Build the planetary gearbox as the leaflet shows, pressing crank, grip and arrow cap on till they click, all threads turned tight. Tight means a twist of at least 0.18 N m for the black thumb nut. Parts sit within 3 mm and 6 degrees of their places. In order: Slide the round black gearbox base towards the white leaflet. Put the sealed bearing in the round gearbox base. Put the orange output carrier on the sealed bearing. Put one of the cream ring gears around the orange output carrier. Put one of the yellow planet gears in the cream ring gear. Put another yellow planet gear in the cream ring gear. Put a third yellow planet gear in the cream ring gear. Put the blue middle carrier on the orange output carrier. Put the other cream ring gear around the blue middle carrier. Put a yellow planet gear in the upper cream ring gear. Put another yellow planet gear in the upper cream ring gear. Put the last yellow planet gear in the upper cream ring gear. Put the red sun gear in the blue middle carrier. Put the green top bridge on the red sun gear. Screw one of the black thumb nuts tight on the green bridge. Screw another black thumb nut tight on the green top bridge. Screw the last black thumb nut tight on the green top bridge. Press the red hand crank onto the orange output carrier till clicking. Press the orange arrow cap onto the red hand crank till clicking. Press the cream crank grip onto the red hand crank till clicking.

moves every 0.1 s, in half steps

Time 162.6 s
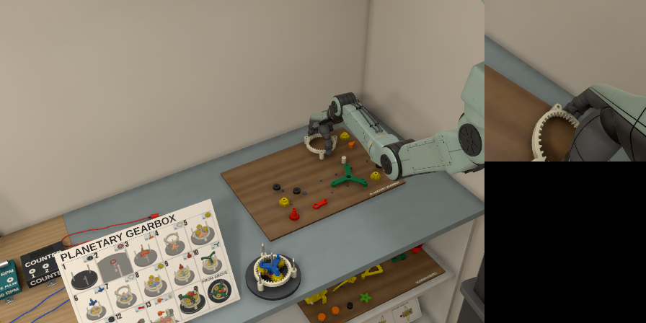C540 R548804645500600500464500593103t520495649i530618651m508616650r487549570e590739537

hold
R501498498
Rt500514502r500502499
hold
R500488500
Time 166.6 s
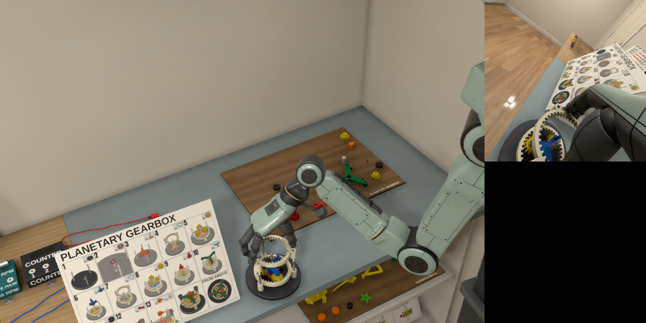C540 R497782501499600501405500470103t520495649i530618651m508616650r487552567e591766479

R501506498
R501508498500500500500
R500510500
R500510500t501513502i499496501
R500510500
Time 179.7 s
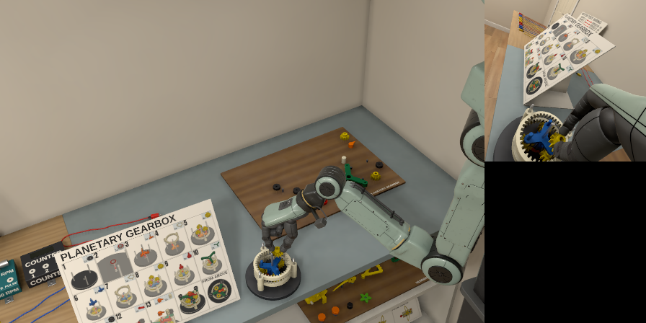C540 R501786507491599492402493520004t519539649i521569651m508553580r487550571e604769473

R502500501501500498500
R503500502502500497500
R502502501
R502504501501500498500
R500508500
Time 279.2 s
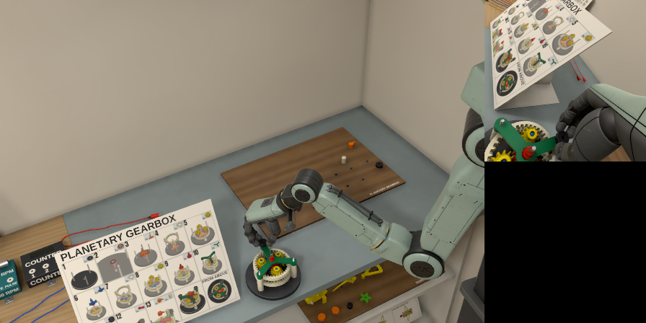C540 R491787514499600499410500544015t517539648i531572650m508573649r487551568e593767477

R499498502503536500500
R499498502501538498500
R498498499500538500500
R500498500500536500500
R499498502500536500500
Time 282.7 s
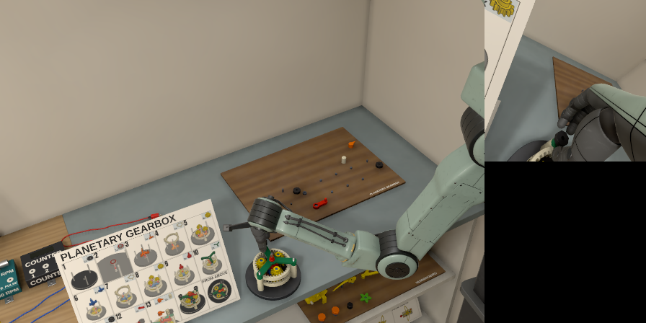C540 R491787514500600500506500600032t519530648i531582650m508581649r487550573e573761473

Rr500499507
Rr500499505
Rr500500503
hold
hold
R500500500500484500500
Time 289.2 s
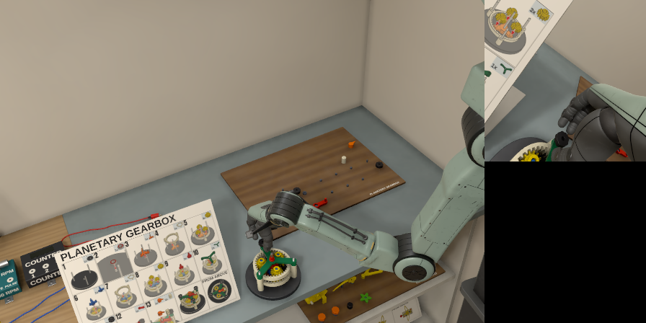C540 R491787514499600501462499593034t519529648i530583649m508582650r487548577e584765473

hold
Rr500500502
Rt501501500
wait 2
R501500498500486500500
R503500500500472500500
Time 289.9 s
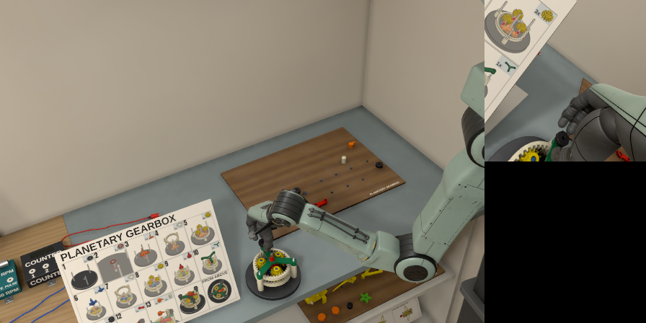C540 R491787514499600501455499590033t519530648i530582649m508582650r487549580e585765473

R502500501500460500500
R502500501500452500500
R502500501500446500500
R500498500500444500500
R500500500499446502500
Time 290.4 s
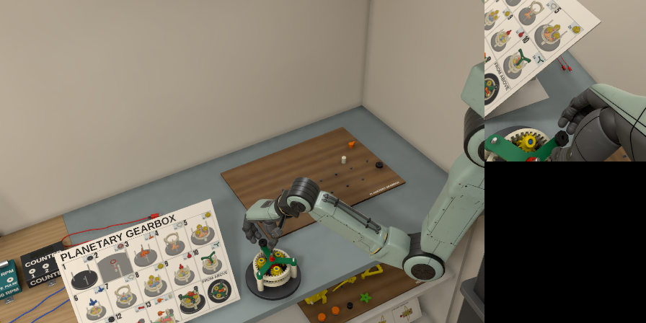C540 R491787514500600500419499558033t520530648i530582649m508582650r487549580e592767475

R500500503499450502500
R502500501500456500500
R500498500500466500500
R500498500499482502500
hold
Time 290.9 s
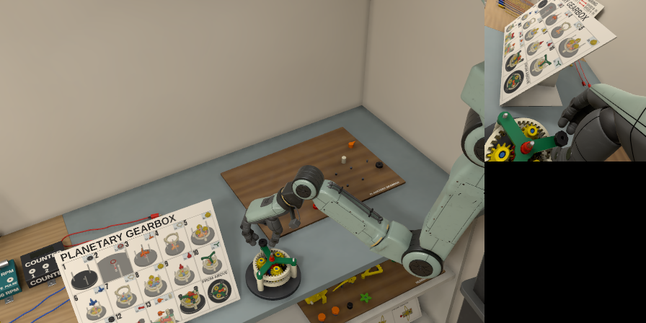C540 R491787514499600500405499531033t520530648i530582649m508582650r487549580e593767477

R500500500500500500500
hold
Rt500501500m500499500
Rt500504500i500497500m500495500
hold
Rt500504500i500497500m500495500
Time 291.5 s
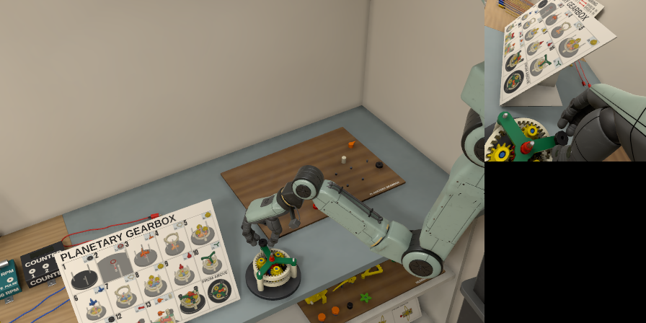C540 R491787514499600500405499531026t520534648i530580649m508577650r487549580e593767477

Rt500503500i500497500m500495500
Rt500503500i500497500m500495500
Rt500503500i500497500m500495500
Rt500499500i500497500m501500500
Ri500497500
Ri500496500m500501499
Rt500503499i500499500m499497499
Rt501510498i500497499m499494498r500500498
Rt501512497i499497498m500494498r500500496
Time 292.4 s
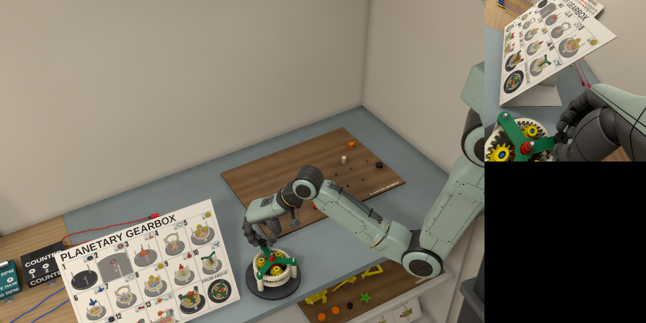C540 R491787515499600500405499531018t520537648i531574650m508573650r487549579e593767477

Rt501513497i499495498m500493498
R500500500t501514496i499494498m500492497r500500497
Rt501515495i499493498r500500497
Rt501516495i499493498m499491496r500500497
R500500500500502500500r500501497
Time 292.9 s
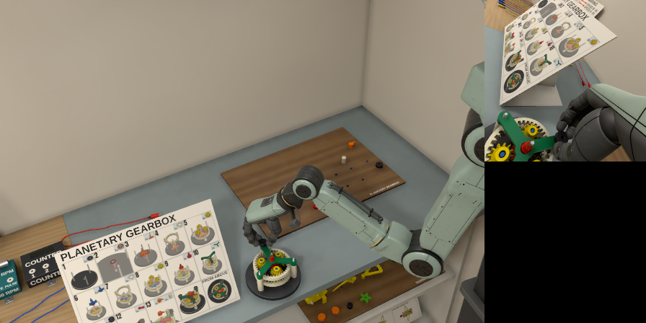C540 R491787515499600500405499531016t520538648i531574649m508572650r487549573e593767477

R500500500500514500500r500501497
R498500499501528498500
R498500499501532498500t502516495r500501497
R500500500500532500500
R500500500500532500500t505518495i499493498m500490496r500501498
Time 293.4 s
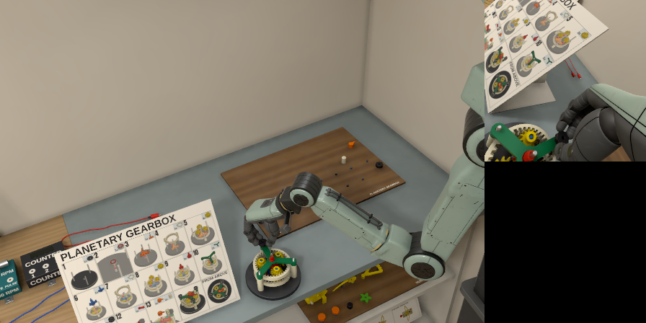C540 R491787514499600500414499552015t517538648i531573649m507572650r487550569e593767476

R500500500500534500500t506521493i498492497m500488495r500501499
R500500500500534500500t508523492i498491497m500487494
R500500500500532500500
R500500500501524498500
R500500500501514498500t509523492
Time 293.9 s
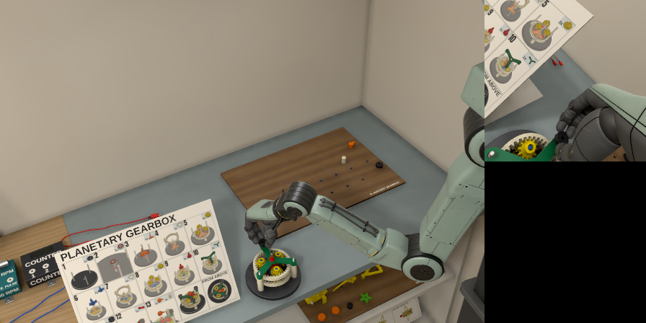C540 R491787514500600501432499574015t515538648i531573649m509573650r487551568e590766474

R500500500500512500500
R500500500500512500500
R500500500500512500500t511523493m498486494
R500500500500512500500
R500500500500520500500
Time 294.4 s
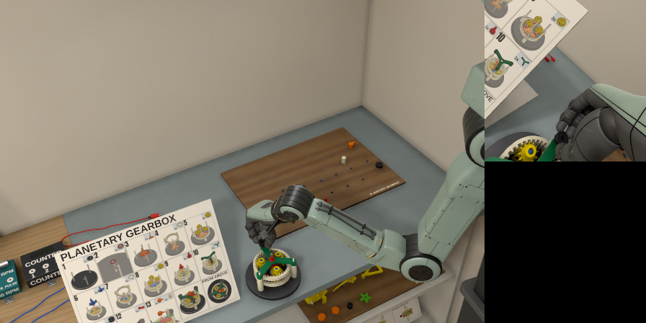C540 R491787514499600501441499580015t516538648i531573649m508572650r487551568e589766474

R500500500500528500500t512524492
R498500499500524500500
R498500499500516500500
R496500499500512500500
R496500499500512500500
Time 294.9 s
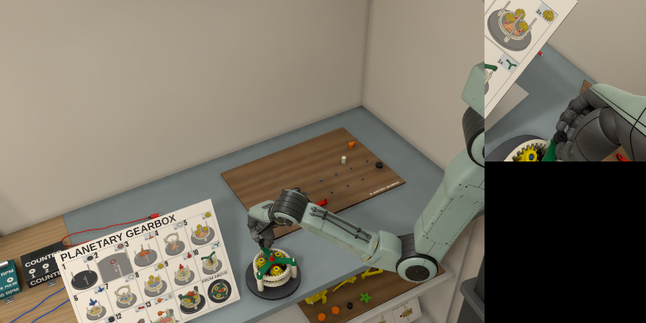C540 R492787514499600501456499590013t516539648i531573649m507570649r487551568e586765473

R496500499500512500500t513524492i498490497m500490495
R496500499500510500500
R496500499500506500500
hold
Rt514523491i497489496
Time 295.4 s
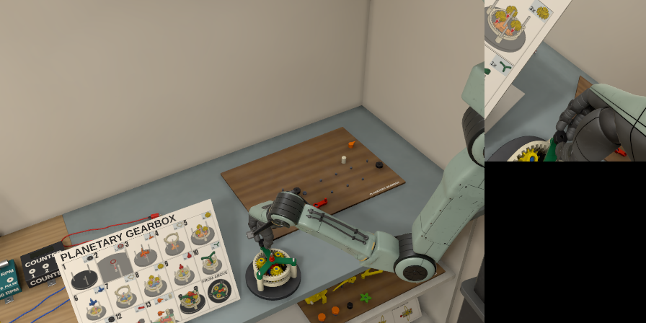C540 R492787514500600501462499593013t516539648i531573649m507569649r487551568e585765473

hold
R498500499t515524491
hold
R497500500
hold
Rt512520494i498489497m500493497
Rt505508498i499495499m500497499
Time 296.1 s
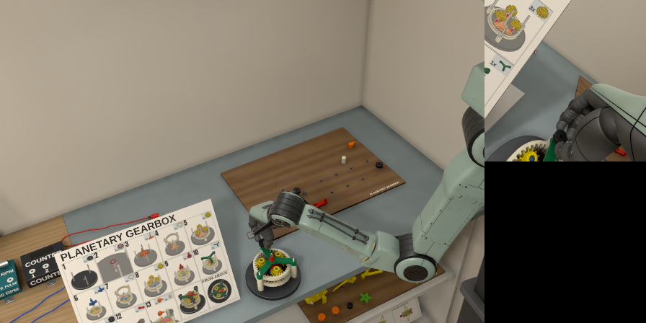C540 R492787514500600501462499593013t517539648i531574649m507569648r487551568e585765473

Rt499500500i499500500m500501500
Rt500499500i500501500
Rm500501500
Rt502500500i500501500m500501500
Rt502498500i500503500m500503500
Rt502494500i500507500m500509500r500499502
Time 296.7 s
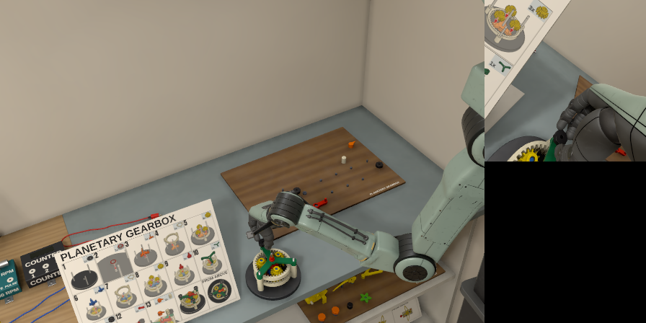C540 R492787515500600501463499593020t517536648i531578650m507572649r487551568e585765473

Rt503492500i500507500m501513501r500498506
Rt502495501i500504500r500497508
Ri499500500m501504501r500498507
Ri500499500r500499505
Rt501501500m500499500r500500503
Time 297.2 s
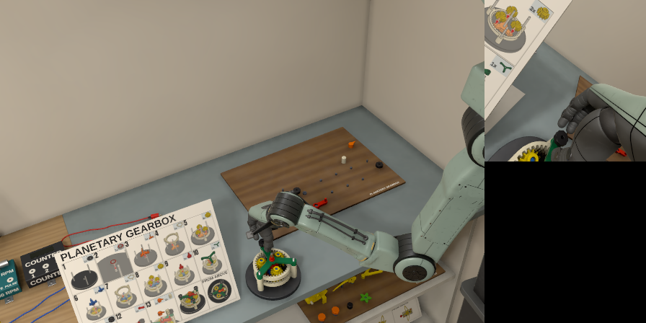C540 R491787514500600501463499593034t519529649i531582650m508583650r487548578e585765473

Rr500500502
hold
R500500500500498500500
R500500500500490500500
R498500499500478500500
R498500499498466499500
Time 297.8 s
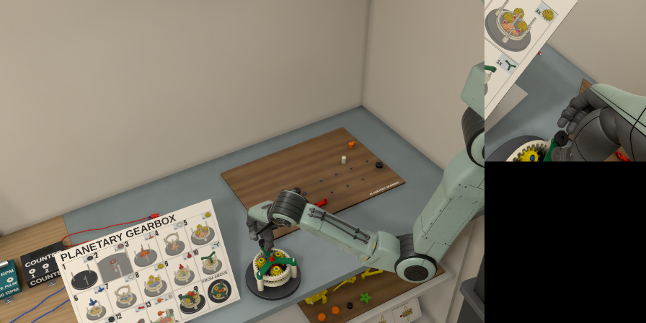C540 R491787514500600501455499589033t520530649i531582650m508583650r487548579e586766473

R500500500500456500500
R500500500500450500500
R502500501500448500500
R502500501499448502500
R502500501499450502500
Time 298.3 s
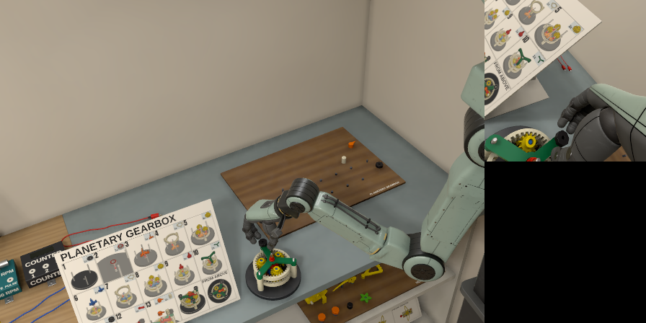C540 R491787514500600501419500559033t520530649i531582650m508583650r487548579e592767475

R500498500499458502500
R500500500500466500500
R499500502500480500500
hold
hold
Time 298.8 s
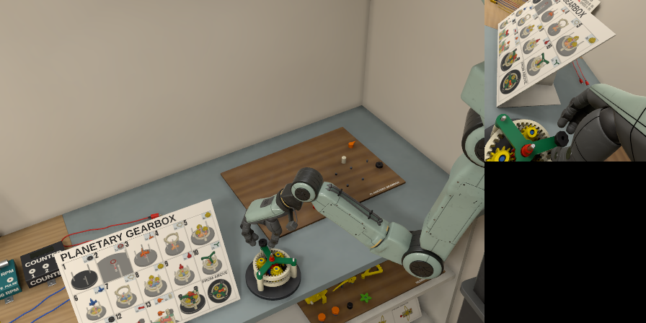C540 R491787514499600501407499536033t520530649i531582650m508583650r487548579e593767477

hold
Rt500502500i500498500m500497500
Rt500504500i500496500m500495500
Rt500504500i500496500m500495500
Rt499504500i500496500m500495500
Rt499504500i500496500m500495500
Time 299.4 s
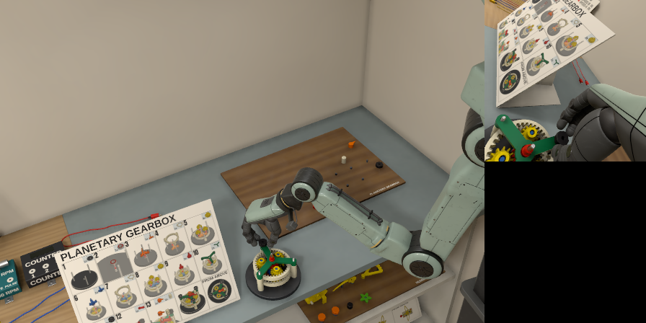C540 R491787514499600500407499536024t520534649i531577650m508577650r487548579e593767477

Rt500504500i500496500m500495500
Rt500499500i500495500m500495500
Ri500495500m500500499
Ri500495500m500501499
Rt501510498i499498499m500495498
R503500500t501518495i498495497m499491497r500500497
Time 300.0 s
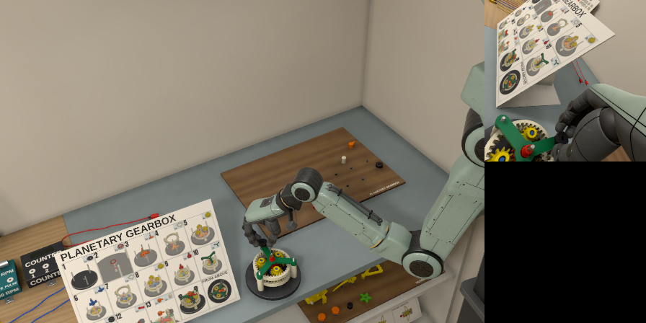C540 R491787514499600500407499536018t520536649i531572650m508574650r487548579e593767477

Rr500500496
Rt501517495i498492497m499490496
Rr500500497
Rr500500497
Ri499492498r500500497
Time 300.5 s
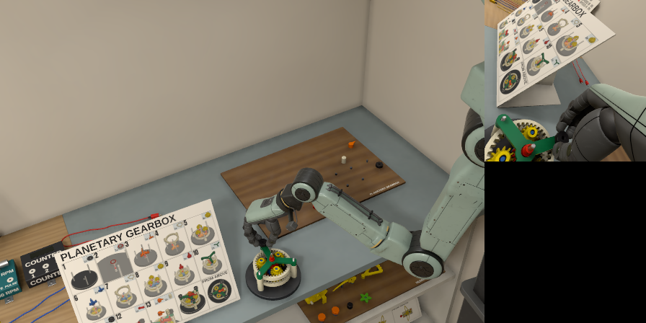C540 R491787514499600501407499536016t520537648i530572649m508573650r487548573e593767477

Rr500501497
R500500500500506500500t501518495r500501497
R501500498500520500500t500517495r500501497
R503498500499530502500
R502498501500534500500t502517495r500501498
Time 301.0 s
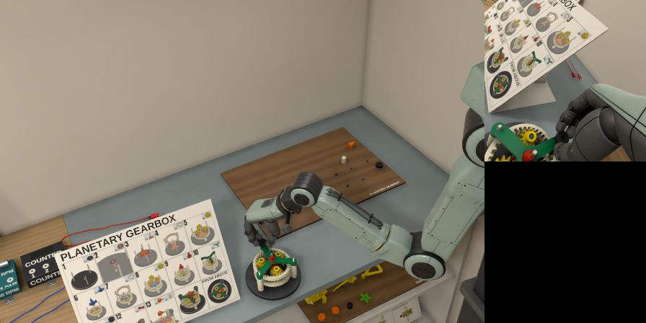C540 R491787514499600500414499551015t518538648i531572650m508573650r487549569e593767476

R500498500500536500500m500489496r500502499
R500498500500536500500t504516495m500490496r500502499
R502498501500536500500t505517495
R502498501500536500500t507519494i498492497m499488495
R502498501501536498500t508522493i498491496m499487494
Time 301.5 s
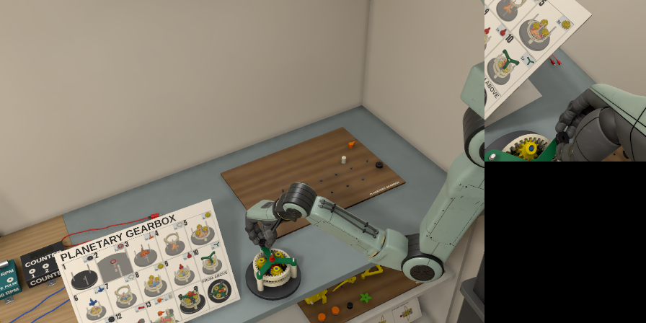C540 R491787514499600500436499577014t514539648i531570649m508573650r487552568e591767474

R502498501501536498500t509523493i498490497m499486494
R502498501500536500500t510523493i498491497
R500498500500536500500t512523493
R501498498500530500500
R500498500498518499500t514523492m499485493
